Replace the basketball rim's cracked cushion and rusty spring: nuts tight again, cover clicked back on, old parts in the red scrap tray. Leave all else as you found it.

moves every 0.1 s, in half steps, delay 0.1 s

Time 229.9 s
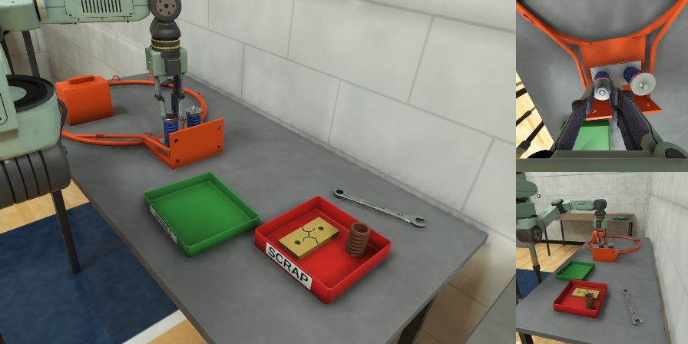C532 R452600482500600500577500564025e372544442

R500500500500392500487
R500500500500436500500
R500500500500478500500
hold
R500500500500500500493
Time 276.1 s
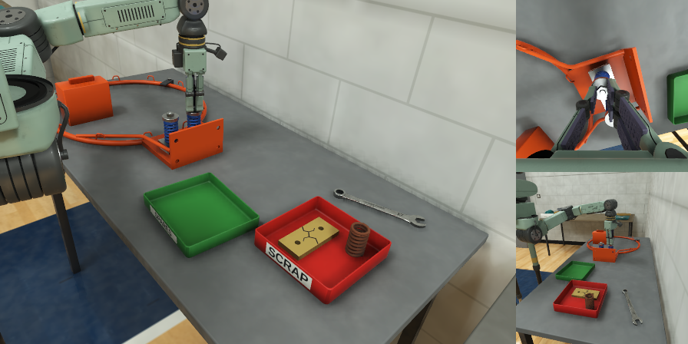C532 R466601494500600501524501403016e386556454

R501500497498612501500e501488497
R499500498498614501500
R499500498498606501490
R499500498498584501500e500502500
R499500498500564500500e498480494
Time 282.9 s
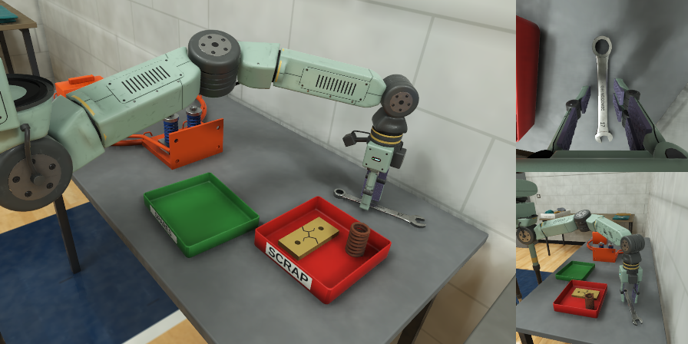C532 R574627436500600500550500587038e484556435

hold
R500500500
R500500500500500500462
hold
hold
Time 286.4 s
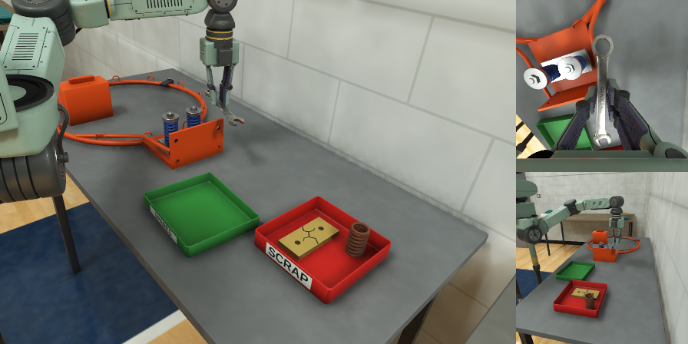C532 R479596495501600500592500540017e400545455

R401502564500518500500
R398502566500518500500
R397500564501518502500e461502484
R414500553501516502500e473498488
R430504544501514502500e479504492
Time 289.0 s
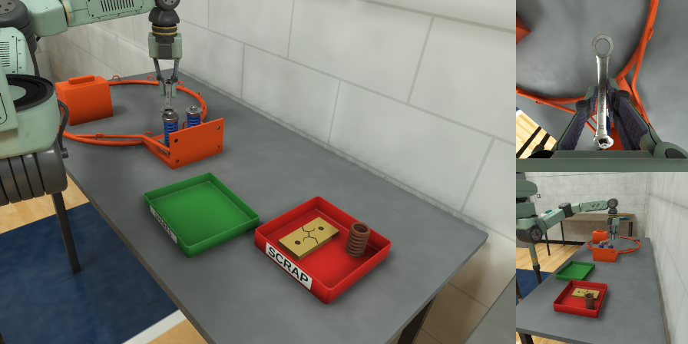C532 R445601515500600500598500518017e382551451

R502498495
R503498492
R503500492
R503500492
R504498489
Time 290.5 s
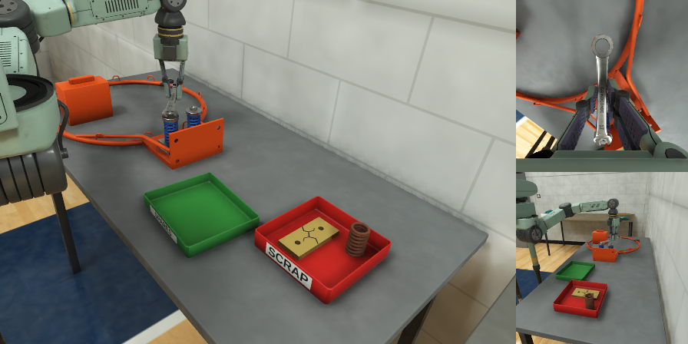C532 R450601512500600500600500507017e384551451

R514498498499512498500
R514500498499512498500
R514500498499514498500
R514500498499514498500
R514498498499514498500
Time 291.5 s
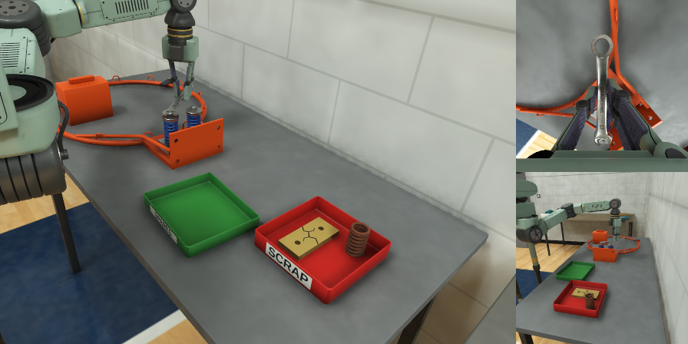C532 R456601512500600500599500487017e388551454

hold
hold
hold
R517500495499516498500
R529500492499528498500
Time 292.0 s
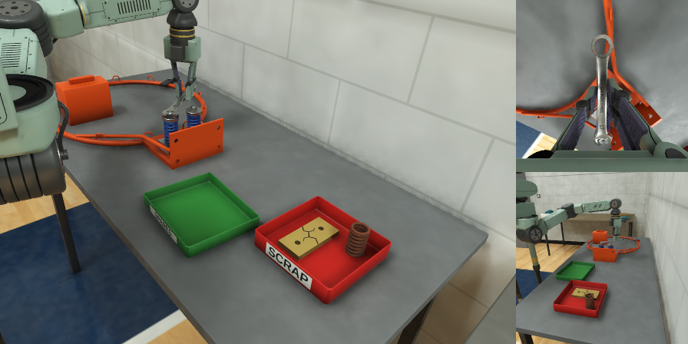C532 R457601512500600500598500482017e388551454

R532500488500532500500
R531500486500532500500
R531500486499532498500
R530500485499530498500
R521500489499520498500
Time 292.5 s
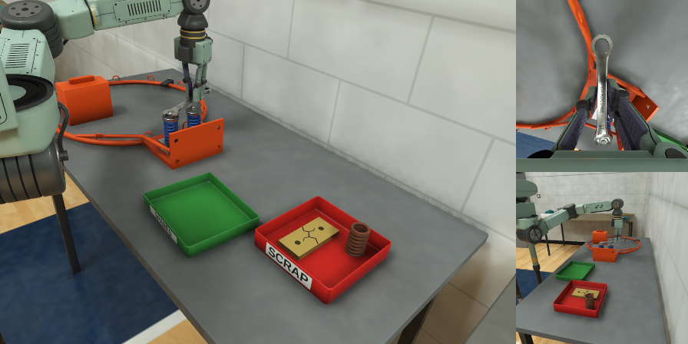C532 R464601510500600500590500457017e393552456

hold
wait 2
R503500497497502499500
R497500499497498499500
R494500501499494498500
R491498504500490500500
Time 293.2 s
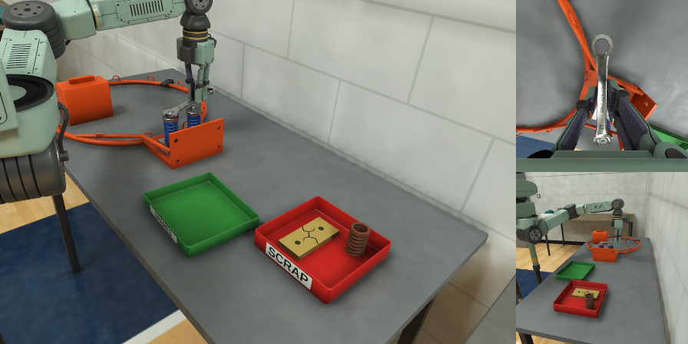C532 R465601509500600500589500454017e393552456

R493498505
R497498508
R500500511
R500498511
R500498511
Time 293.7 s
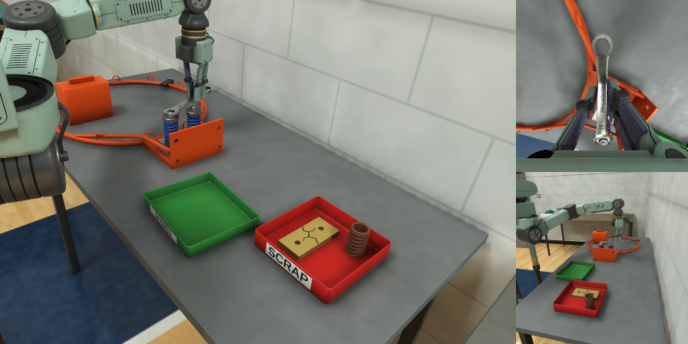C532 R465601511500600500591500458017e394552456

R500498511
hold
hold
hold
R501498506
R500492515500498500500
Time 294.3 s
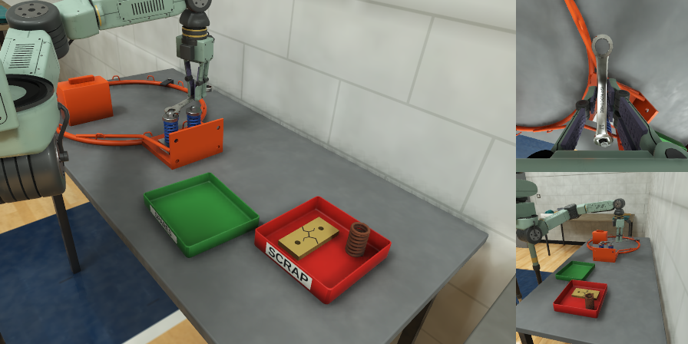C532 R465600513500600500591500459017e395552457

R495476518500490500500
R486464519500478500500
R469474520500456500500
R456494524500436500500
R448504525500426500500
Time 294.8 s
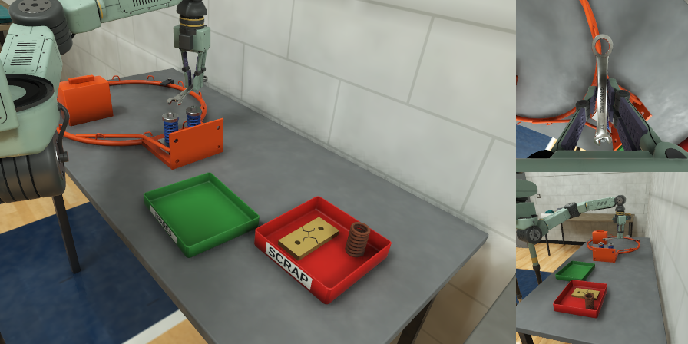C532 R461595518500600500597500477017e397550456

R448504525500426500500
R453504522500434500500
R461510517500444500500
R478520510501462502500
R492528501501484502500
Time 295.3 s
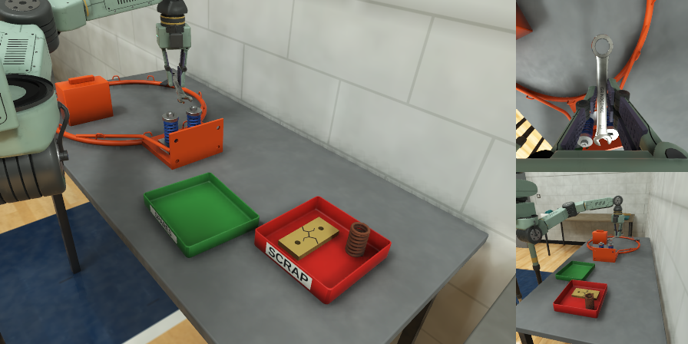C532 R448597524500600500592500540017e392549454

R501520497500496500500
hold
hold
R500498500
hold
R503498497
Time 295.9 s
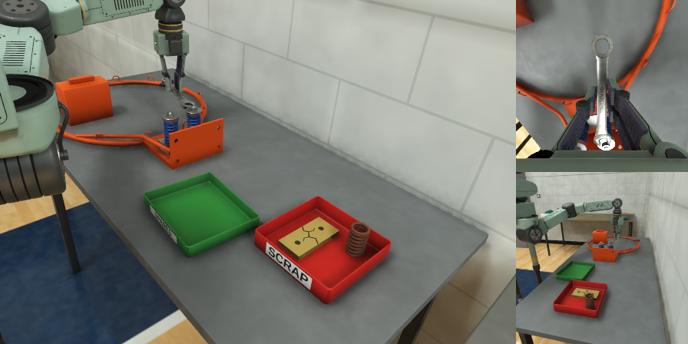C532 R447601524500600500589500546017e390550454

R505498496498498501500
R505498496
R505498496
R503498497
R503498497
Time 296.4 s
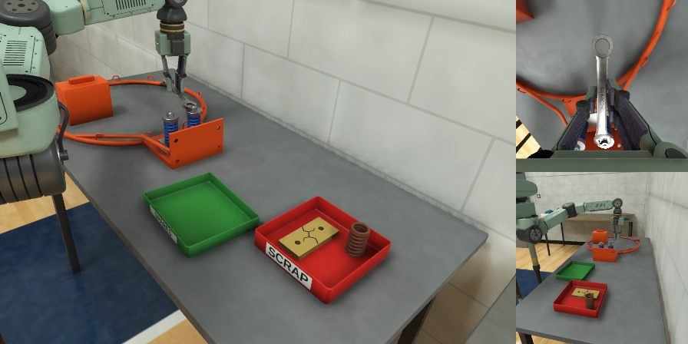C532 R448600523500600500588501547017e391550454

R503500497
R503500497
R505498496
R506498493499500498500
R508500492
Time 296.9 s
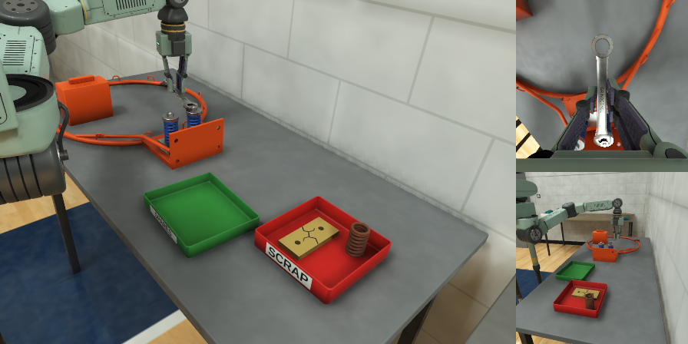C532 R449600522500600500588500547017e391550454

R508500492
R508498492
R506498493500500500500
R508500499500504500500
R510500502500508500500
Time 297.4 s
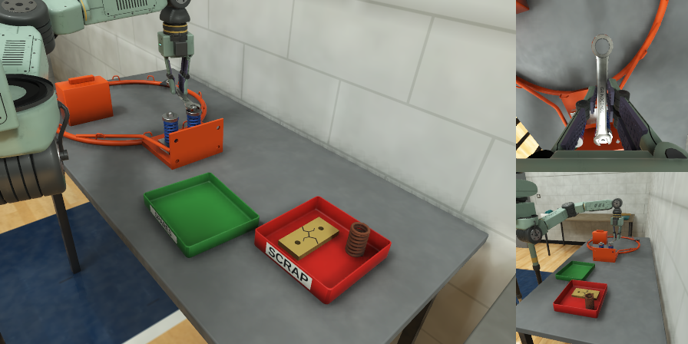C532 R451600520500600500588500547017e390550454

R511500504500510500500
R511500504500510500500
R511500504500510500500
R511500504499510498500
R512498503499510498500
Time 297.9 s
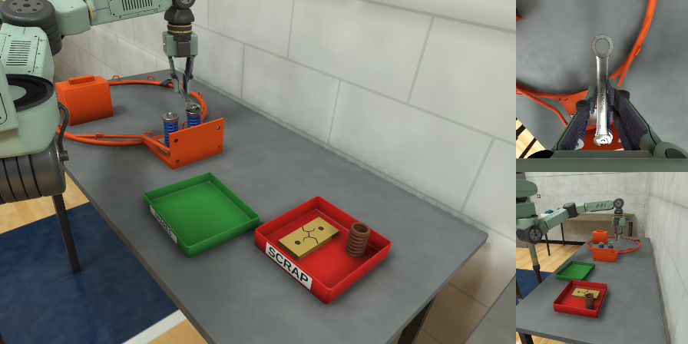C532 R454601521500600499593500538017e393550455

R512498503500510500500
R512498502500510500500
R512500502500510500500
R512500502499512498500
R512500502499512498500
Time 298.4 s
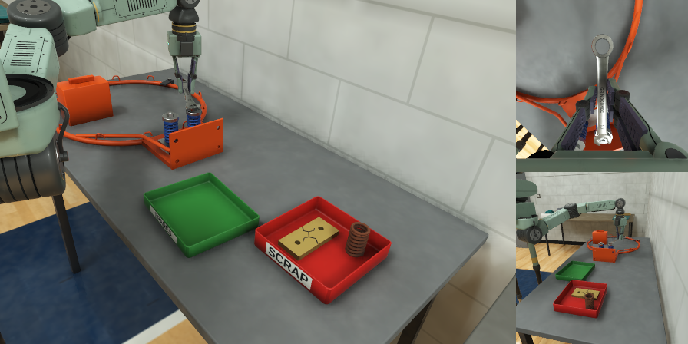C532 R457600522500600500596500528017e396551456

R512498502500512500500
R512498502500510500500
R512500502500510500500
R512500502499512498500
R513500501499512498500
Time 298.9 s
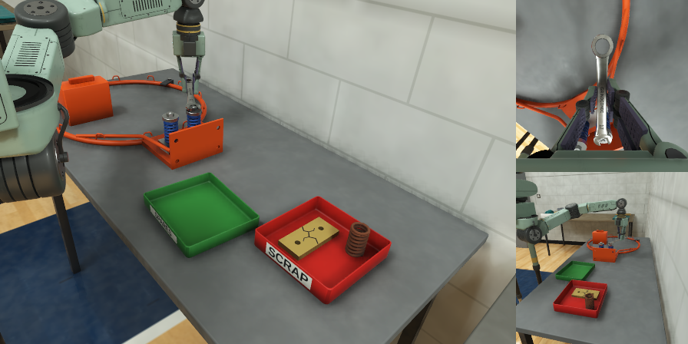C532 R460600523500600500598500519017e399551457

R512500502500510500500
R506498499500506500500
hold
R502500499
hold
R504500500500504500500
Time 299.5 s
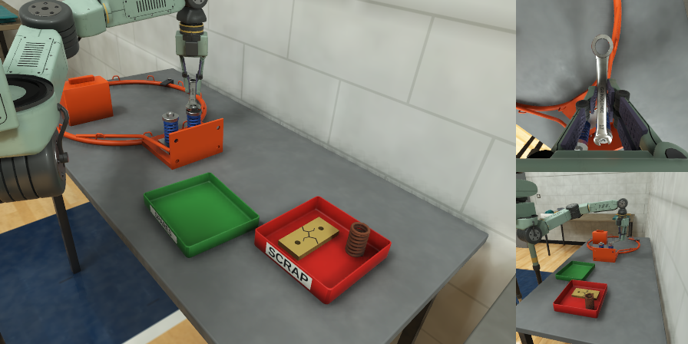C532 R461600523500600500599500513017e400552458

R518500501500516500500
R533500501500530500500
R539500499500536500500
R540498496499538498500
R539498494499538498500
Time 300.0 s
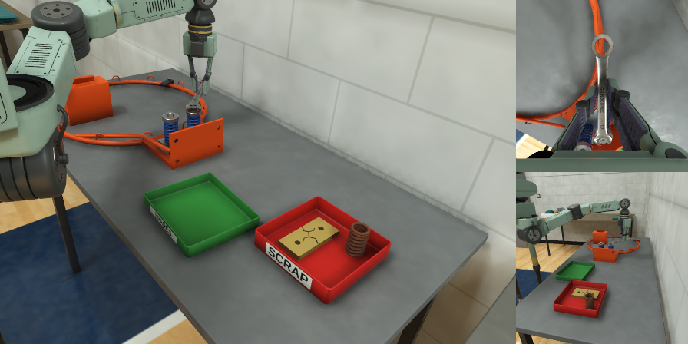C532 R468601524499600499600500491017e405552459

R540498491499538498500
R540498487499538498500
R541498484499540498500
R539498483499540498500
R539498479499542498500
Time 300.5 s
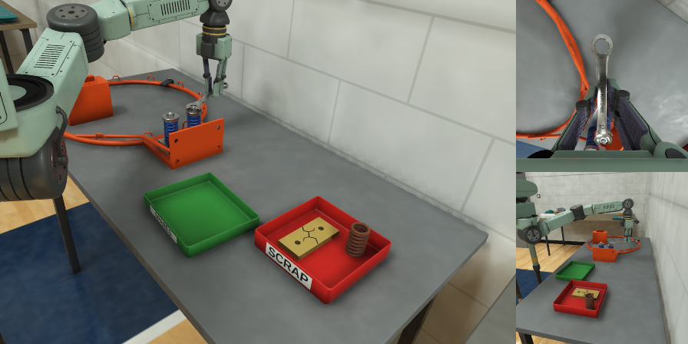C532 R477601521499600500591501459017e412553460

R538500477499540498500
R536500473499540498500
R536500472499542498500
R534500468499542498500
R532500464499542498500
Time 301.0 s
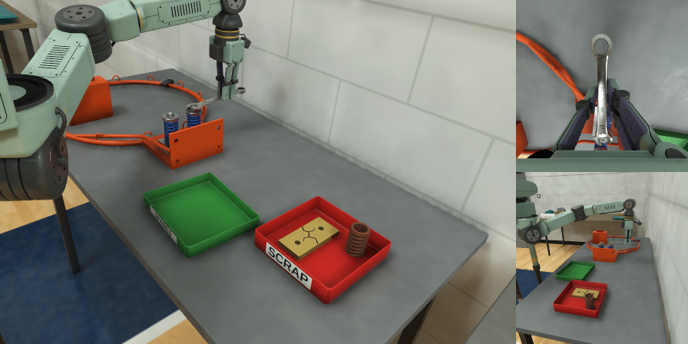C532 R485600516499600500572501431017e416553461

R530500463499542498500
R528500459498544496500
R526500458497544497500
R522500456497544499500
R521500454497544499500
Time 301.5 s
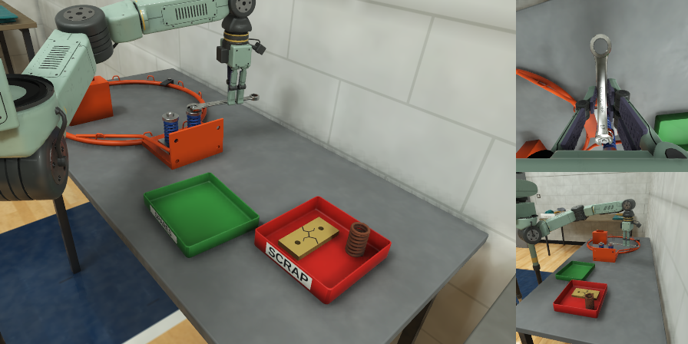C532 R492600508499600501544501410017e416553461

R517500453497544499500
R512500453495542498500
R509500466495528498500
hold
hold
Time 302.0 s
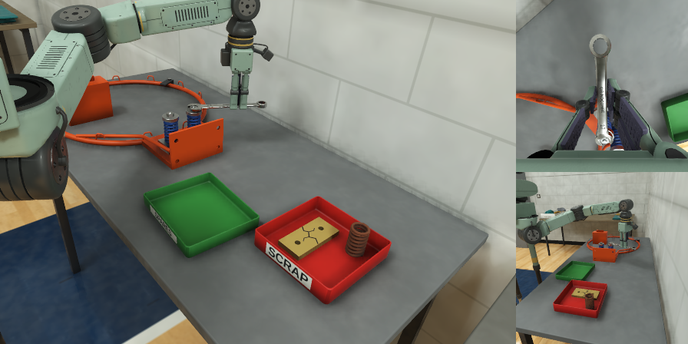C532 R494600501500600502520502402017e415553461

hold
R503500481496512500500
R504500479496514500500
R505500476496516500500
R505500476496516500500
R503500477496516500500
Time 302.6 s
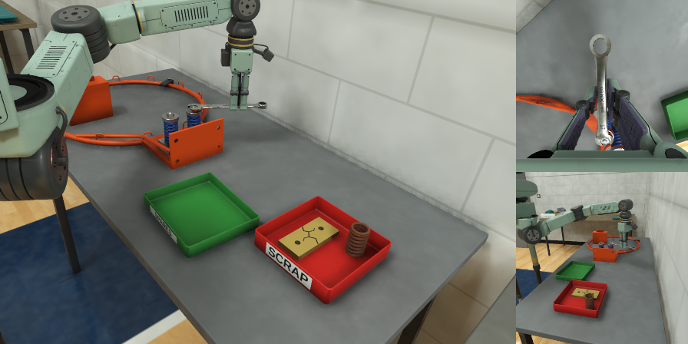C532 R495600500500600501516501401017e414554461

R503500477496516500500
R503500477496516500500
R503500477496516500500
R503500477496516500500
R503500477496516500500
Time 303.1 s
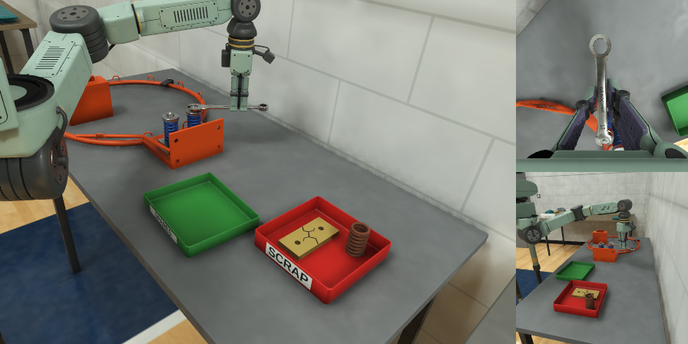C532 R495600498500600501509501400017e414554460

R500500476496516500500
R500500476496516500500
R500500476496516502500
R500500476496516502500
R500500476496516500500
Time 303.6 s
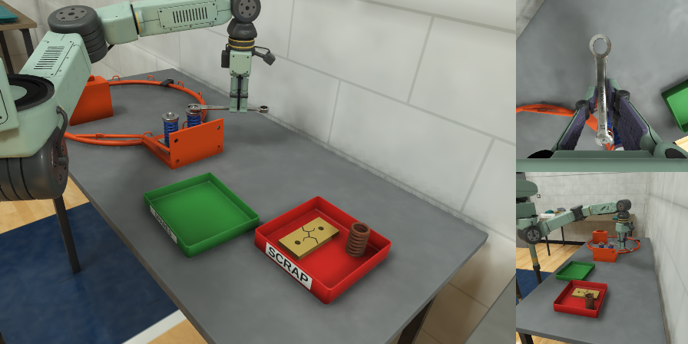C532 R495600496500600502502502400017e413554460

R500500476496516500500
R499500477496516500500
R499500477496516500500
R499500477496516500500
R499500477494516501500
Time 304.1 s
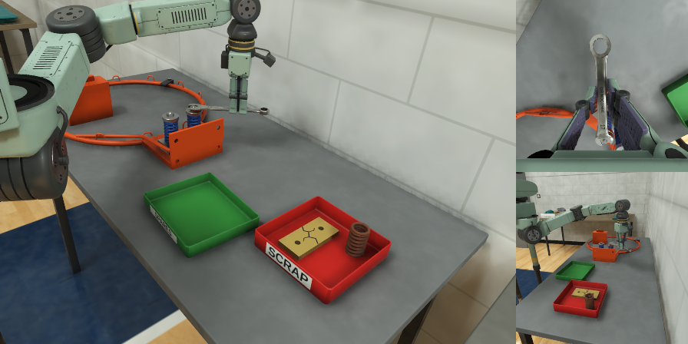C532 R495600494500600502495502400017e412554460

R498500475494516501500
R498500475496516502500
R498500475496516502500
R498500475494516502500
R496500476494516501500
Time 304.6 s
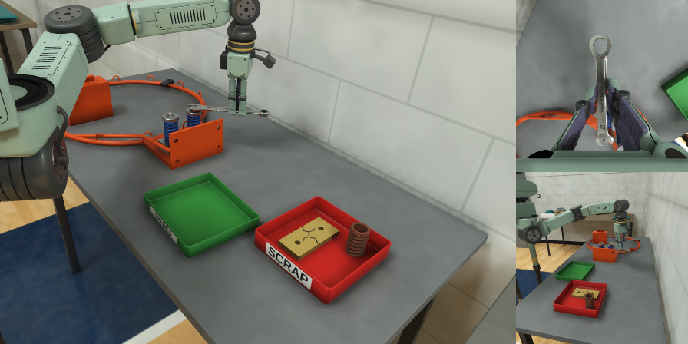C532 R495600492500600502488502401017e411554460

R496500476494516501500
R496500476494516502500
R496500476494516502500
R496500476494516502500
R496500476494518502500
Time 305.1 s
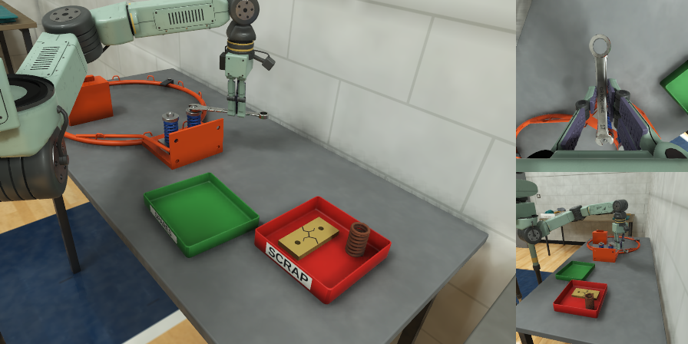C532 R495600490500600502481502402017e410554460

R493500475494518502500
R494500476496516502500
R494500476494516502500
R493500475494516502500
R493500475494518502500
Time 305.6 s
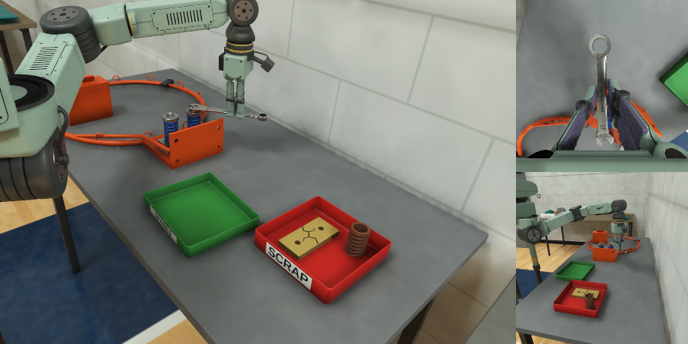C532 R495600488501600502474502404017e409554460

R493500475494516502500
R492500475494516502500
R492500475494516502500
R492500475494516502500
R492500475494516502500
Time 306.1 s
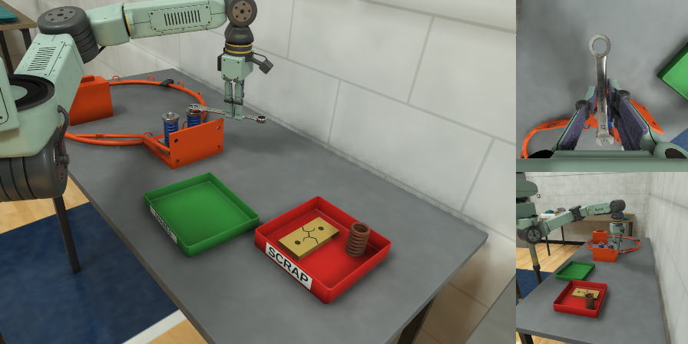C532 R494600486501600502467502406017e408554460

R492500477494516502500
R490500476494516502500
R490500476494516502500
R490500476494516502500
hold
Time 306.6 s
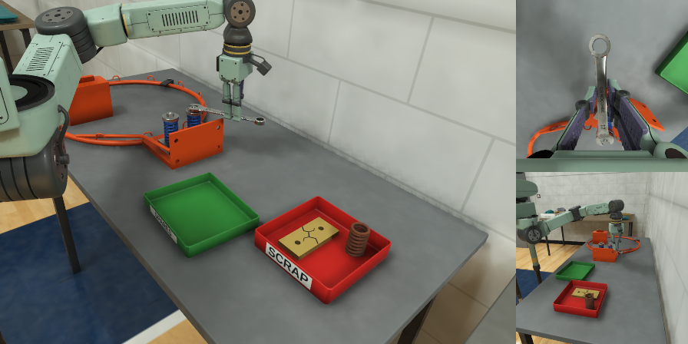C532 R493600484501600502460502408017e406555460

hold
hold
R494500485494508502500
R495500489494502502500
R498500494494498502500
R499500498497496503500
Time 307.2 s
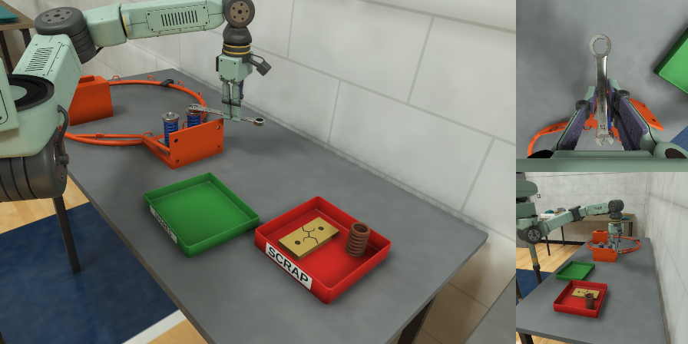C532 R493600484501600501460501408017e406555460

R501500502499494503500
R502500506498490501500
R504498509498488501500
R505498507
R507498501
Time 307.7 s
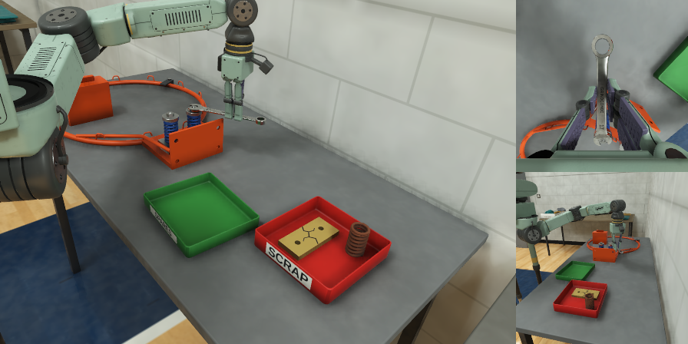C532 R494600485500600499467499406017e408555460

R511498500
R511498500
R511498500
R509498500
hold
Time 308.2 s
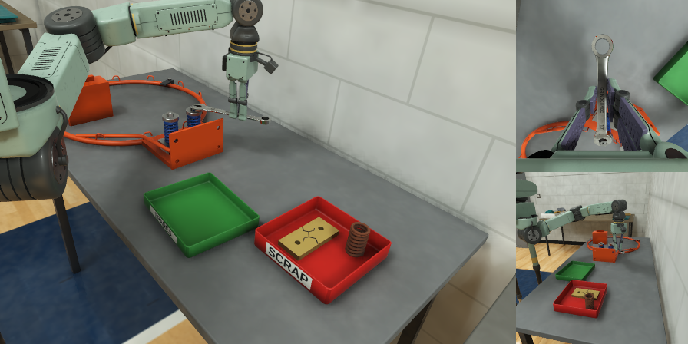C532 R497600485500600500467500405017e411554460

R502500499
hold
hold
R506498499
R513494499
R514484498
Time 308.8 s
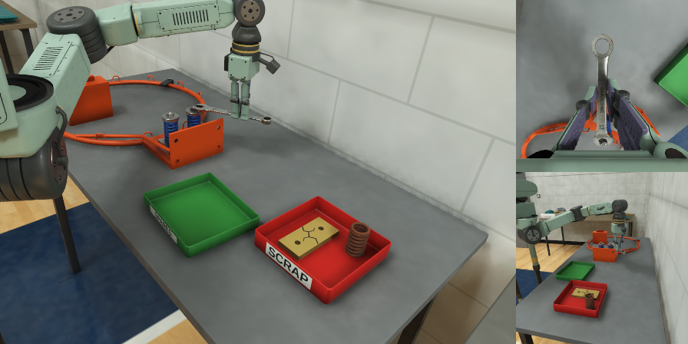C532 R498600485500600500467500405017e412554461

R510478498
R503498497
R497520497
R496520500
hold
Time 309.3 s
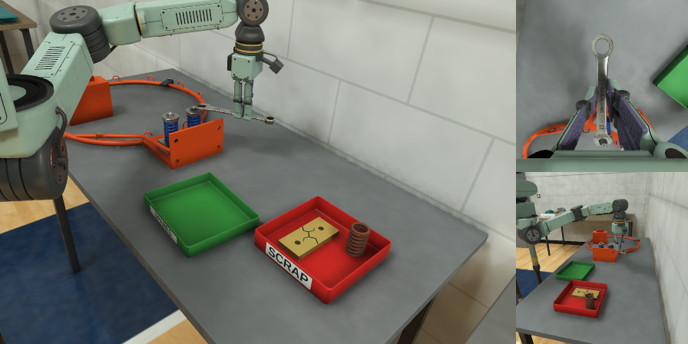C532 R500600484500600500467500405017e414554461

R500500500
R500500500
hold
hold
R497498499
R494498501502502499500
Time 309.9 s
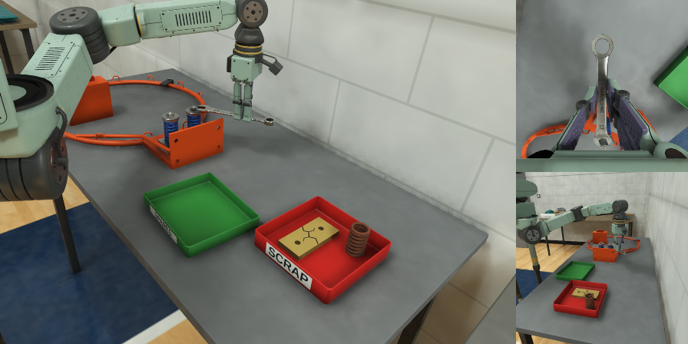C532 R499601484500600500467500405017e414554461

R491500500e492506501
R489500500
R490500502
R487498501
R489498500
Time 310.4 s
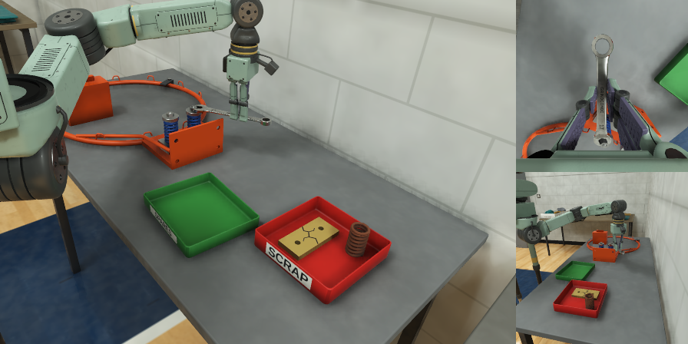C532 R497601484500600501467501406017e411555461

R489500500
R488500503
R488498503
R492498501
hold
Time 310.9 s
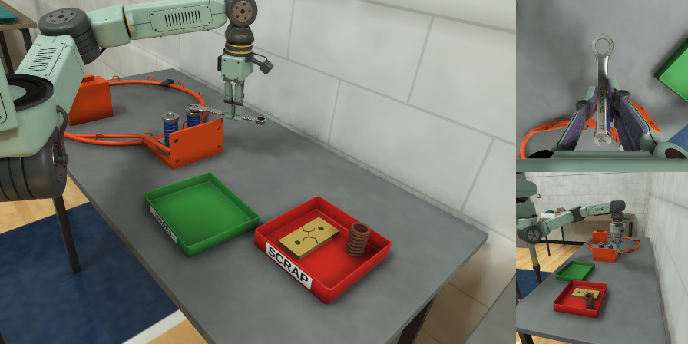C532 R494600485500600500467501406017e408555460

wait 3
R498500501
hold
hold
R492500486500516500500
R486500473500528500500
R489498481498522501500
hold
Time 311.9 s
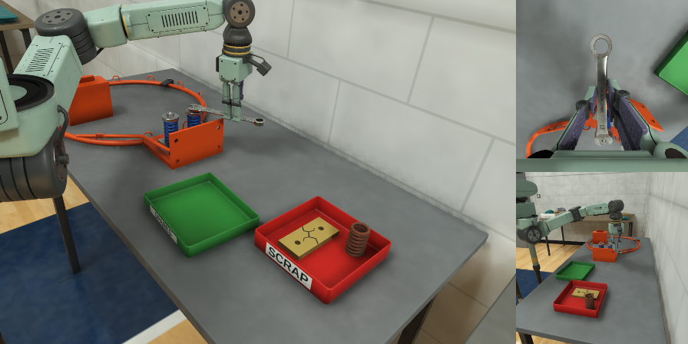C532 R493601483501600502460503409017e406555460

hold
R490498482
R489498481495512504500
R488498477495516504500
R487498475495516504500
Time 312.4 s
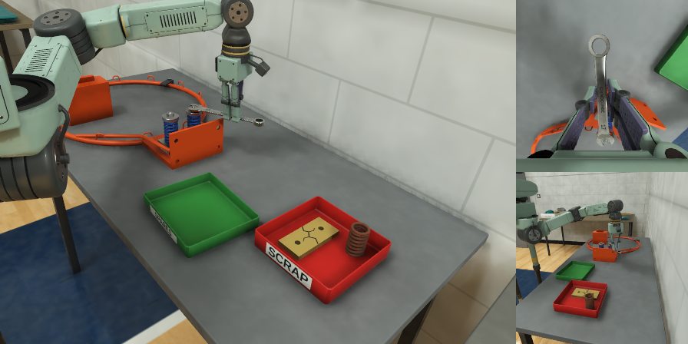C532 R493601483502600502456503410018e406556460

R485498476495516504500
R485500476495518504500
R485500476495516504500
R485498476495516504500
R484498474493518505500
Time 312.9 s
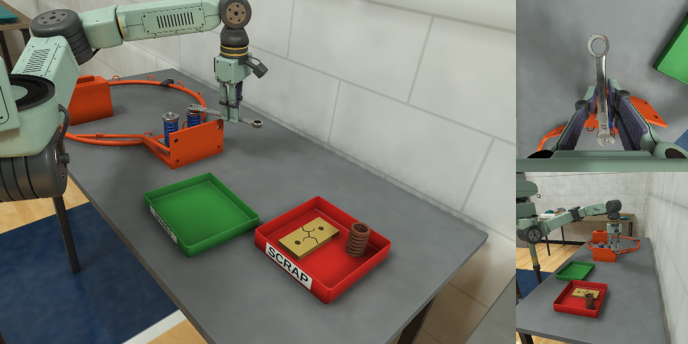C532 R492601482502600503450504413018e404556460

R484498472493518505500
R480500469492516506500
R498494496500500500500
hold
hold
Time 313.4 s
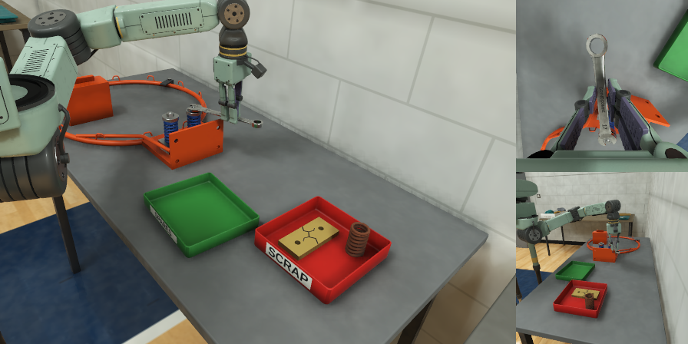C532 R492600481503600505449506414019e403556460

hold
hold
hold
R496496495499506503500
R499496498497500503500
R501496502496496506500
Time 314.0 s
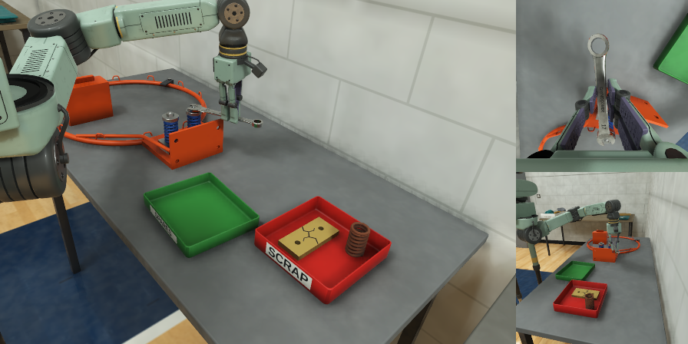C532 R492600482503600504451505413018e403556460

R502498504496492506500
R504498505495492504500
R507498506497494503500
R510498502
R511498500
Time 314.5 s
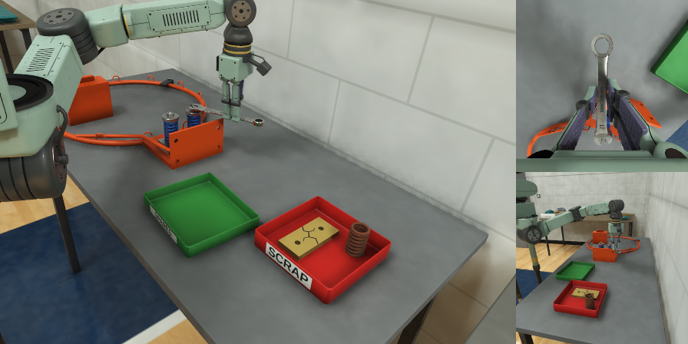C532 R493600482499600500458499409017e407555460

R510498498
R510498498
R510498498500502500500
R506500499
hold
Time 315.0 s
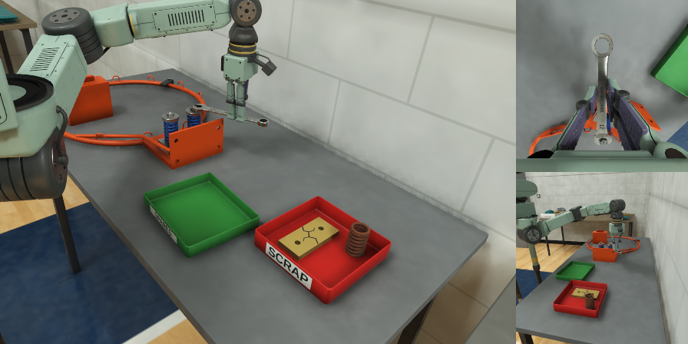C532 R496600482499600500458499409017e410555460

hold
R506496499
R511492500500500500500
R501476506500486500500
R482466514500466500500
R461478521500444500500
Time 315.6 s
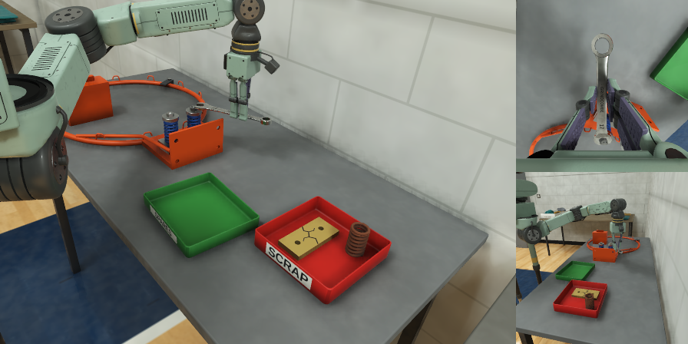C532 R497598482499600500462499407017e412554460

R448502527500434500500
R458522518500452500500
R476532506500476500500
R491522500501492502500
hold
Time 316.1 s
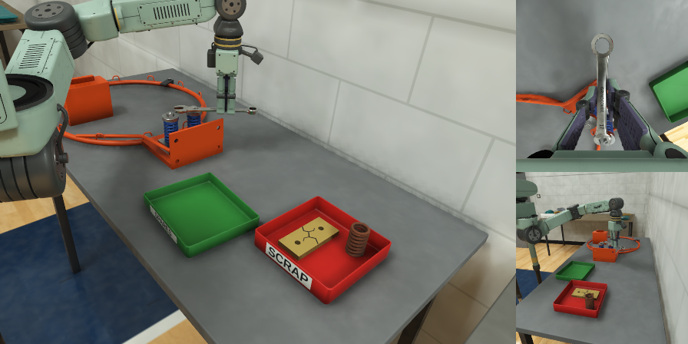C532 R487599487500600499505499400017e403553459

hold
R500498500500500500500
R496500502500496500500
R494502502502492499500
R492500501
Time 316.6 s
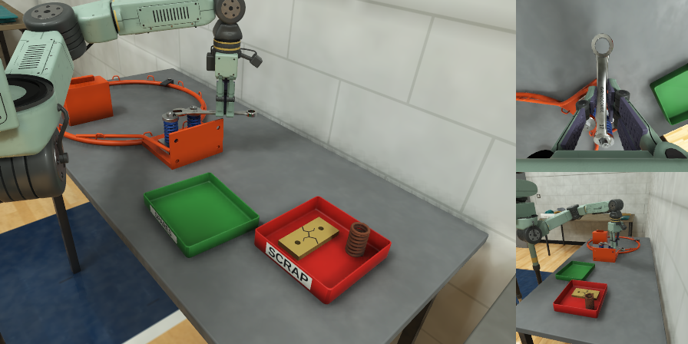C532 R487600487500600500507500400017e402553459

R490500498
R489500496498500501500
R485500496
R481500495
R477500497
